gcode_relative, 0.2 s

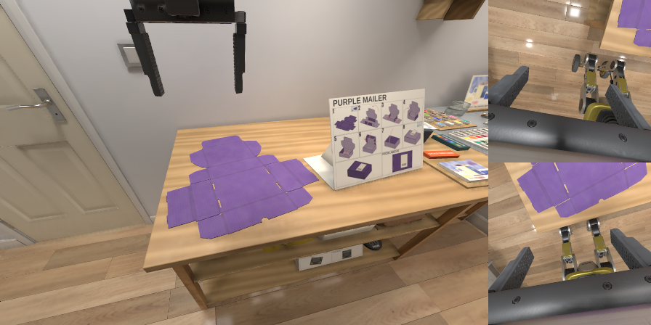R 403 18 362, 0 0 -100, 0 -100 0, 110. L 303 331 358, 0 0 -100, 0 -100 0, 110. Base. Head -8 38. Camera 126 -13 423, 78 -11 -62, -14 -99 0

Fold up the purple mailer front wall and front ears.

T1 G91 G1 X0.4 Y0.5 Z-0.1
M100 (base) 8.1 0.0 -3.6
